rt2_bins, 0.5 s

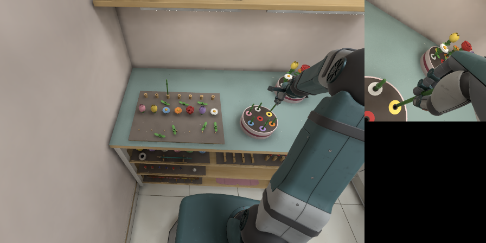R 616 -182 163, 0 0 -100, 94 -33 0, 0, tips 15 38 124, 24 52 126, 6 54 125. Camera 11 183 790, 56 8 -82, 14 -99 0

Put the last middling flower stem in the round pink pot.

0 130 125 109 128 128 126 255 128 128 128 128 128 128 128 128 128
